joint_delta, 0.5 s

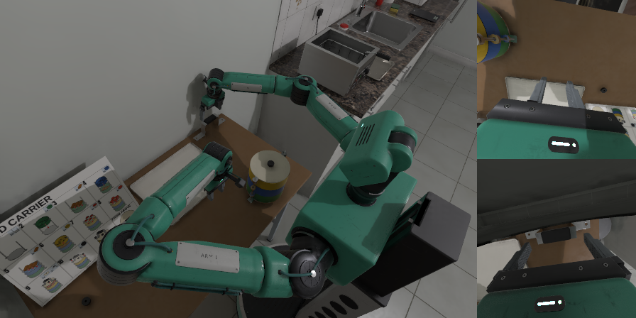R joints 92 23 -95 57 -90 80 -145, 799 -200 116, 14 0 -99, -1 -100 -1, 110. L joints 117 42 -109 127 -75 78 78, 438 151 189, 0 0 -100, 4 100 0, 41. Torso joints 577. Base. Camera 93 538 1034, 36 -52 -78, -76 -65 8

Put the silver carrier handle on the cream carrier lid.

R499495500494498495491500 L498542485499486511459500 B500500500
